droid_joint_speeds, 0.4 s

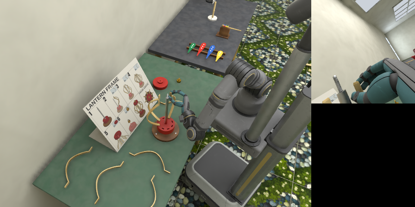R joints -83 40 -1 112 101 -105 44, 313 307 256, 98 18 -6, 19 -92 35, 14, tips 13 26 104, 19 53 106, 5 52 105. Torso joints 583. Base. Camera -162 863 1066, 46 -44 -77, -69 -72 0

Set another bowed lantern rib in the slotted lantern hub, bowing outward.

[-0.09, -0.02, -0.10, 0.01, 0.04, 0.05, -0.02, 0.82, 0.000, 0.000, 0.000, 0.000, 0.000, 0.000, 0.000, 0.000, 0.000, 0.000, 0.000, 0.000, 0.000]
